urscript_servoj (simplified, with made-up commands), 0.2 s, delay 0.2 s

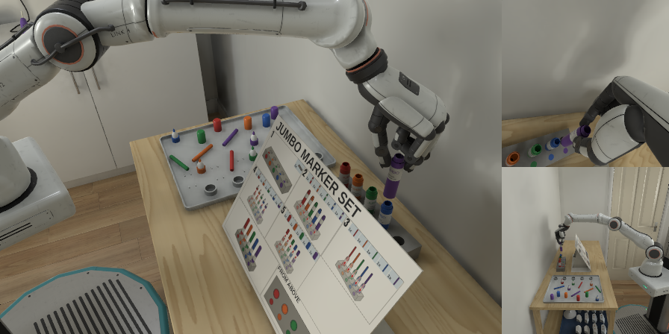R joints 43 54 40 -27 60 3, 679 -587 229, -1 1 -100, 54 -84 -2, 8, tips 21 45 176, 22 85 178, 9 64 89, -14 60 80, -31 59 72. Torso joints 496. Base. Camera 130 -900 715, 44 63 -64, 79 -61 -6
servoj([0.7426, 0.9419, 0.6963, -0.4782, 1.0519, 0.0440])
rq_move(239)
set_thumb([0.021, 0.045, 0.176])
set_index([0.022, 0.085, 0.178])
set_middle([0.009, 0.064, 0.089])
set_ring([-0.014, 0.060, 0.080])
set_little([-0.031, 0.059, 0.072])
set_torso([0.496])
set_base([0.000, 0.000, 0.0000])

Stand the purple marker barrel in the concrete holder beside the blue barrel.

servoj([0.7744, 1.0893, 0.6100, -0.4805, 0.9658, 0.1033])
rq_move(255)
set_thumb([0.023, 0.059, 0.172])
set_index([0.024, 0.071, 0.174])
set_little([-0.030, 0.059, 0.072])
